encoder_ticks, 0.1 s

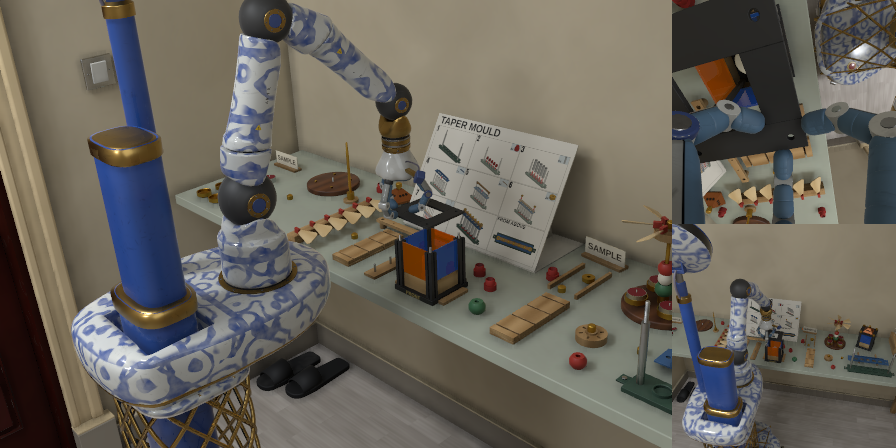R joints 8 8 -5 128 2 44 -151, 390 -70 184, 1 1 -100, -73 69 0, 34, tips 0 -26 133, 21 12 132, -22 12 133. Torso joints 533. Base. Camera -661 -1226 891, 55 72 -42, 77 -63 -8
2142,2137,1995,3501,2073,2547,328,34,0,-26,133,21,12,132,-22,12,133,533,0,0,2048

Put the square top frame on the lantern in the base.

2146,2139,1989,3498,2066,2548,334,20,0,-17,127,11,6,126,-11,4,126,533,0,0,2048
